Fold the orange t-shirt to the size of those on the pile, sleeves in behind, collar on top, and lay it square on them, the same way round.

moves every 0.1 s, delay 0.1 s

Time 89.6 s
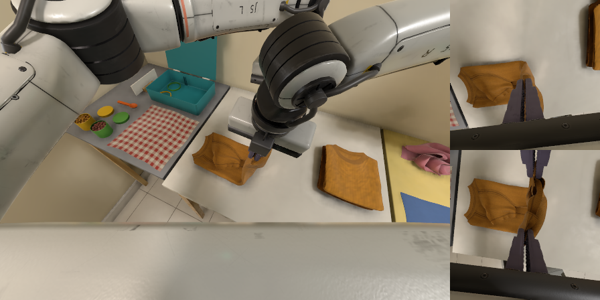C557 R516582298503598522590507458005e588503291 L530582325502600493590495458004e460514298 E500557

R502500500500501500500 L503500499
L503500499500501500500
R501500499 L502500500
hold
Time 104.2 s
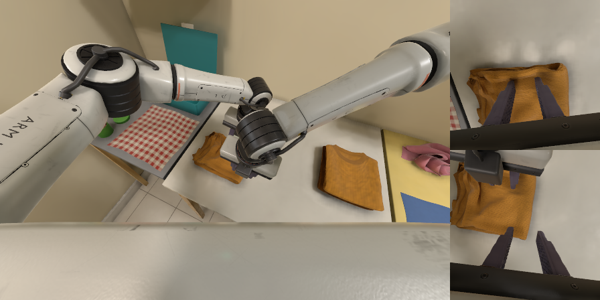C557 R511608299501597522590509458046e579514299 L506624332484599506590517459040e451532301 E500557

hold
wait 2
L498504501500500499507
L497503501499500498513
L496503502498500498500
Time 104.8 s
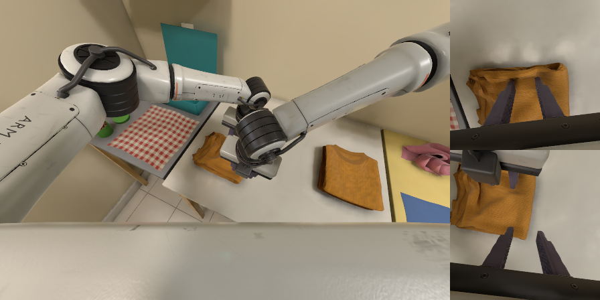C557 R511608299501597522590509458046e578514299 L506624332486599505590515459040e450532302 E500557

L495503502499500498517
L496503501499500498500
L497503501499500499507
L496503501499500499500
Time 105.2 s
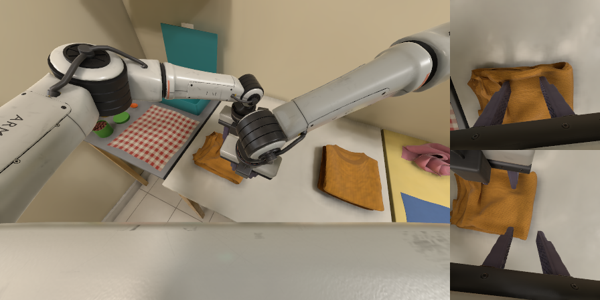C557 R511608299501597522590509458046e579514299 L504624333489599503590511458064e447532302 E500557

L496503501499500499507
L496503502
L496503501500500499506
L495503502
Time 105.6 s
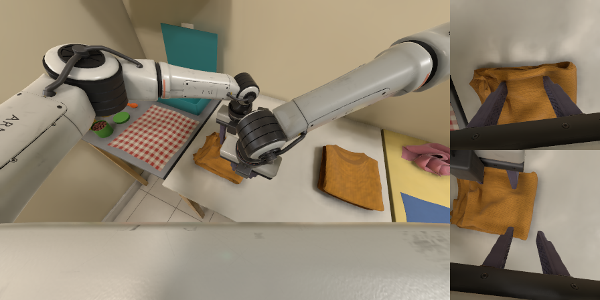C557 R511608299501597522590509458046e579514299 L503624334491600502590509458077e444532302 E500557

L496503501500500500506
L495503502499500500500
L496503501499500500507
L495503502
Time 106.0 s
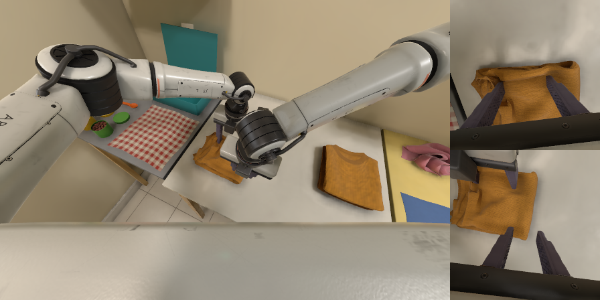C557 R511608299501597522590509458046e579514299 L501624334493600501591507458090e442532302 E500557

L496502501500500500506
L495502502
L495503502500500501506
L495502502500500501500
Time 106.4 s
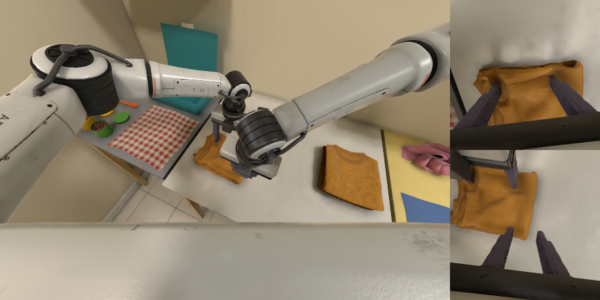C557 R511608299501597522590509458046e579514298 L500624335495600501591505458102e440532303 E500557

L495502501500500500507
L495503502
L496502502500500501506
L495502502
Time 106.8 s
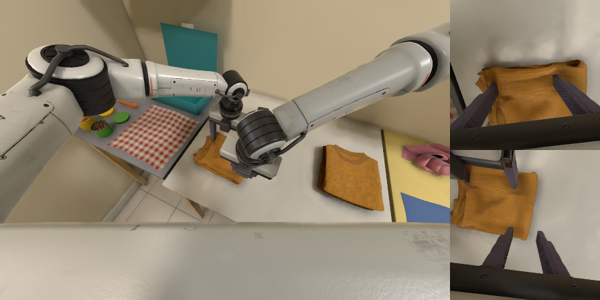C557 R511608299501597522590509458046e579514298 L499624336495600501591504458114e438533303 E500557

L495502501500500501506
L495502502
L496502502500500501507
L495503502
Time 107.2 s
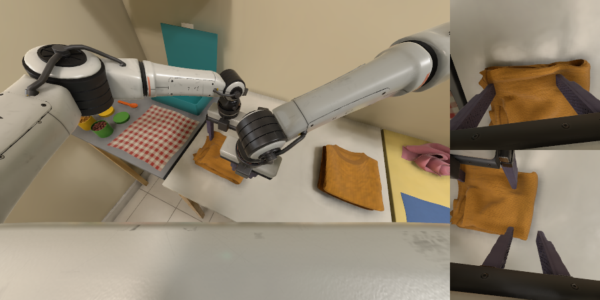C557 R511608299501597522590509458046e579514298 L497624336496600500591504458127e437532303 E500557

L495503501500500500500
L496502501500500501497
hold
L498502501501500501509
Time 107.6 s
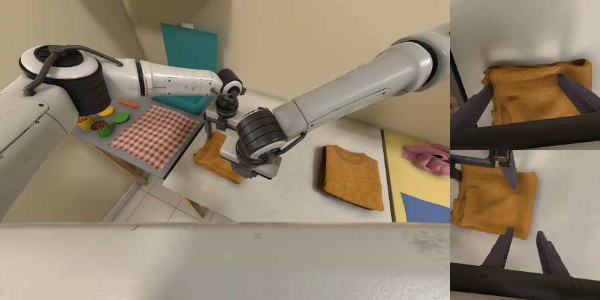C557 R511608299501597522590509458046e579514298 L496624337496600500591503458128e436533303 E500557

hold
hold
hold
L499502500
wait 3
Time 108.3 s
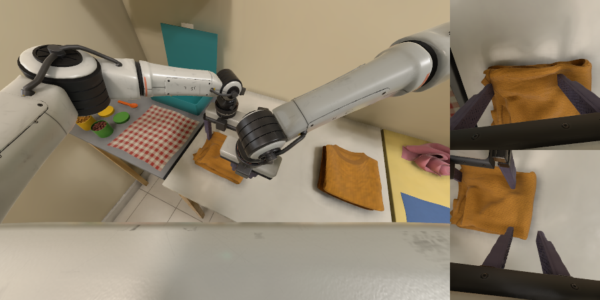C557 R511608299501597522590509458046e579514298 L496624337497600500591503458127e436533303 E500557

hold
R501500500 L498493501
R502501500501500500500 L498484501
R503501499 L499480501
R503500497501500500500 L499481501500500501497
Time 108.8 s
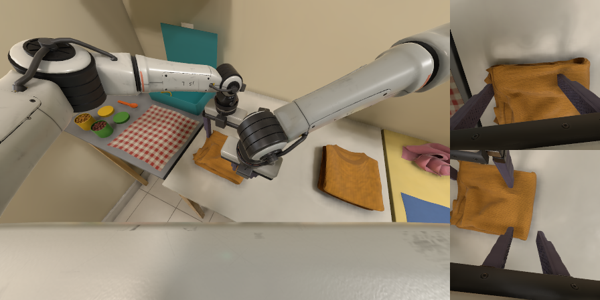C557 R512608299501597523590509458046e579514298 L496619337496600501591504458127e435531302 E500557

R504500497502500499500 L499485502499502500500
R505501498503500499500 L499490502499505500495
R505501498 L500493502499510500500
R505500498502501500500 L501494502498515500496
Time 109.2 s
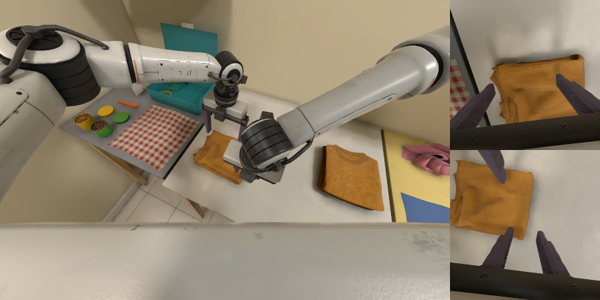C557 R514609298502597526590510458046e579514298 L495614337496600500588504453122e435527302 E500557

R504500498502501500500 L500495503498518499500
R503501498502500499500 L500496503498518499496
R503501499 L500496504498518499500
L501495504498518499495
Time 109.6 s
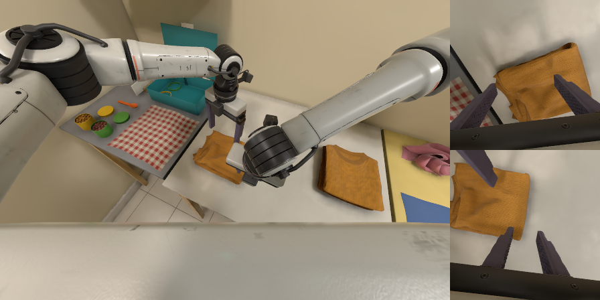C557 R515609297503596529590510458046e579514298 L496611339497600498572501431114e435527303 E500557

R501500499 L501496504498518500500
L501497505498518500496
L502497505497518499500
L502497505497518499496
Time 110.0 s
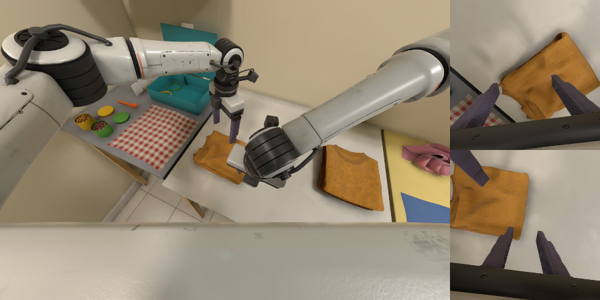C557 R516609297503596529590510458046e579514298 L496609341496600495550498413105e437528303 E500557

L501497505498518499500
L501497505499518499496
L501497505498518499500
L501498506498518500496
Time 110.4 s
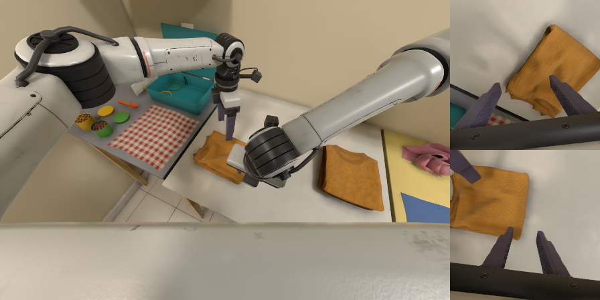C557 R516609297503596529590510458046e579514298 L497608343497600493524494403097e440529303 E500557

L501498505498518500500
L501498504498518499495
L501499504498518499500
L501499504498518499496
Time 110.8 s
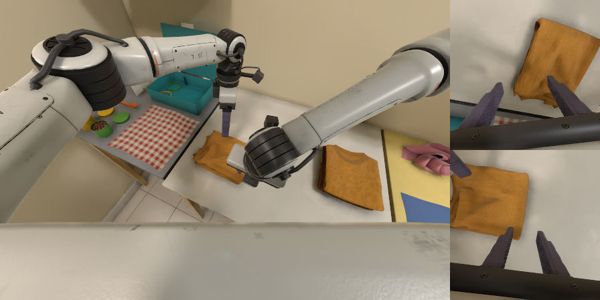C557 R516609297503596529590510458046e579514298 L497607345495599490496490401088e444530302 E500557

L500499503498517499500
L500499502498517500496
L500500501498518500500
L500500500498518499497
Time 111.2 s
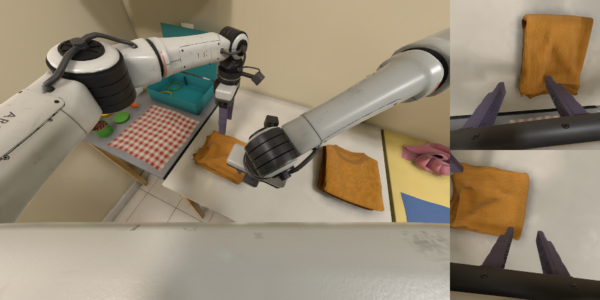C557 R516609297503596529590510458046e579514298 L497607346493599489469487406080e448530302 E500557

L500500500498518498500
L501500500498518497497
L502500499498518497500
L502500499497517498497
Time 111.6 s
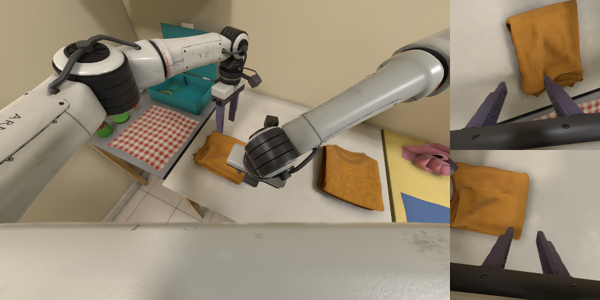C557 R516609297503596529590510458046e579514298 L498607346493599487443486419074e450531301 E500557

L502500498497517498500
L503500498498518497497
L503500498498518497500
L503500497497518497497
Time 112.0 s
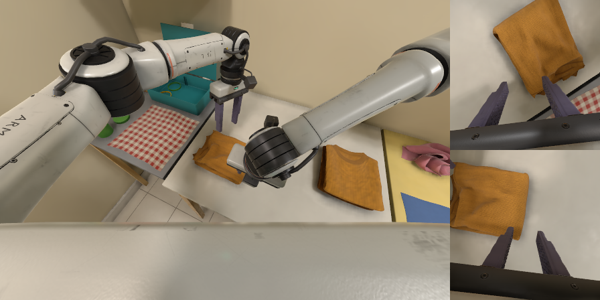C557 R516609297503596529590510458046e579514298 L499607346494599485423486438068e451532301 E500557

L504500496497518497500
L504500497498517497497
L505500496498517498500
L505500496497518498497
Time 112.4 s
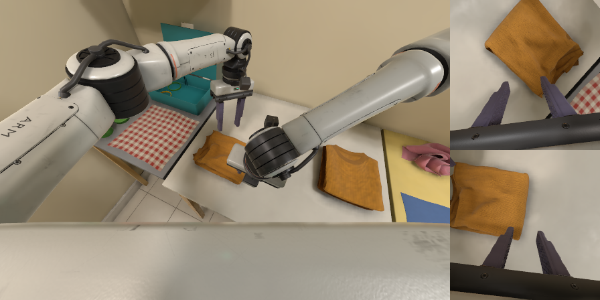C557 R516609297503596529590510458046e579514298 L500607344494598483408488462062e453532301 E500557

L505501495497518497500
L505501495498517497497
L505500495498517497500
L506500494497518497496
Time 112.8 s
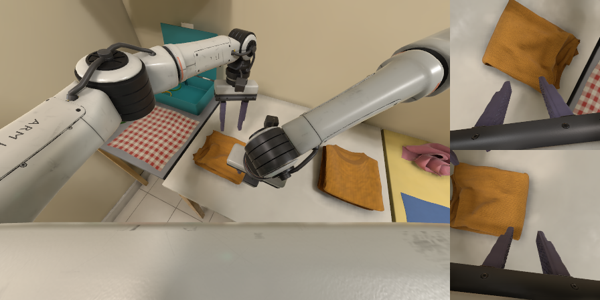C557 R516609297503596529590510458046e579514298 L503607342493598481401491489056e456533300 E500557

L506501494497518497500
L506501494498518498497
L506501494498518498500
L505501493498517497497
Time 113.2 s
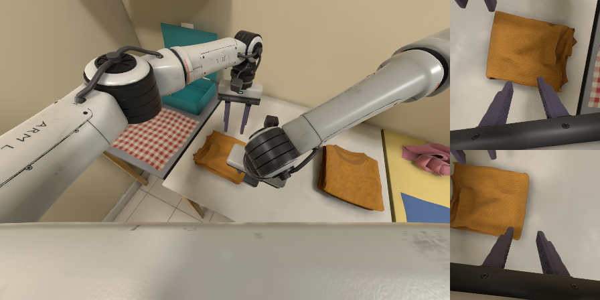C557 R516609297503596529590510458046e579514298 L505607339491597480402495517049e459534299 E500557

L505501493497517497500
L505501493497516497500
L504500495499510499500
L501500499500503500500
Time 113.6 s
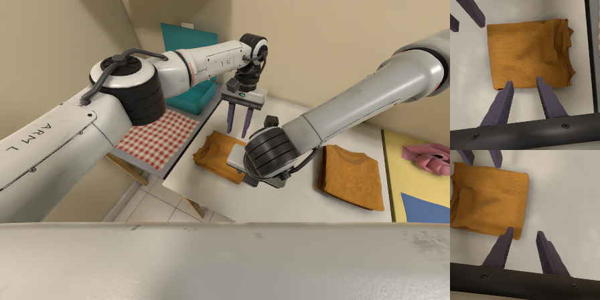C557 R516609297503596529590510458046e579514298 L508608336490597478409500541046e461534299 E500557

L500500500
hold
hold
L499500500 B500500499
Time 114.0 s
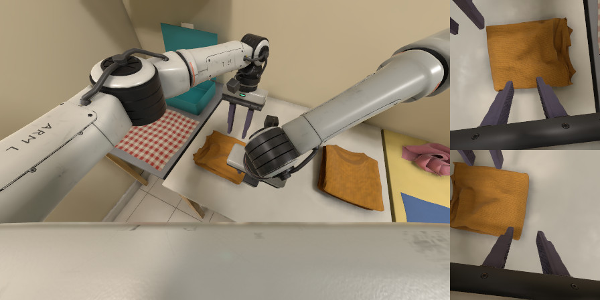C557 R516609297503596529590510458046e579514298 L508608336490597478409500542046e461534299 E500557

R499500500 B500500498
L499500501 B500500496
R498500501500499500500 L498500501 B500500495
R498500501 L497500500500499500500 B500500493
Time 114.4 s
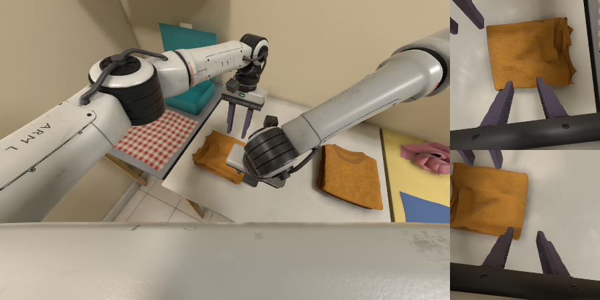C557 R515609297503596529590510458046e579514298 L507608336490597478409500542046e460534299 E500557

R497500500500499500500 L495500500 B500500491
R496500501500498500500e495497500 L494500500500499500500 B500500490
R495500501 L493500501500498500500 B500500489
R494500501500498500500 L492500501500498500500 B500500488
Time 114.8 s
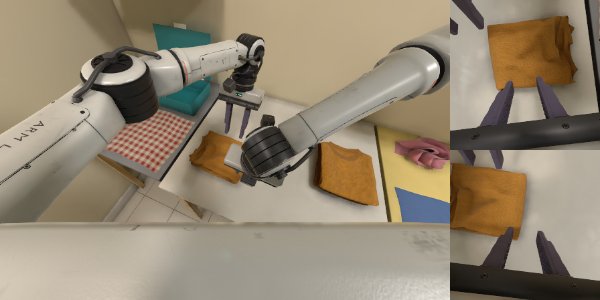C557 R514609297502596529591510460046e577513299 L505607336490597478408500540046e457534299 E500557

R493500501 L490500501500498500500 B500500486
R493500502500498501500 L489500500500497500500 B500500485
R492500502500497500500 L488499500500497500500 B500500483
R491500501500497500500 L488499500500497500500 B500500482
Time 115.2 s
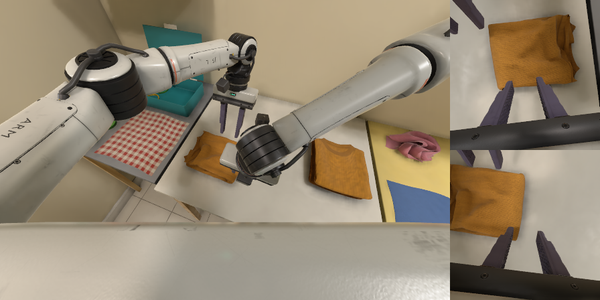C557 R511609298501596529592510463046e575513299 L500607336491597478407500536046e451534301 E500557

R491500501500497500500 L486500500500497500500 B500500482
R490500502500496500500 L485500500500497500500 B500500481
R489500501500496500500 L484500500499496500500 B500500480
R489500501500496500500 L483500500499496500500 B500500479
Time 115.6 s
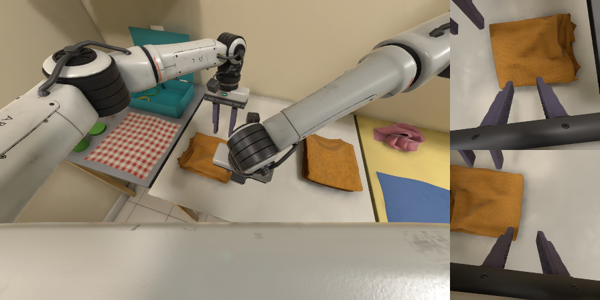C557 R506609298500596529594510468046e572514300 L494607336492597478405500532046e443533302 E500557

R488500501500496500500 L483500499500496500500 B500500478
R487500501500496501500 L483500499500496500500 B500500477
R487500501500496501500 L482500499500496500500e479495499 B500500477
R487500500500496500500 L481500498500496500500 B500500477
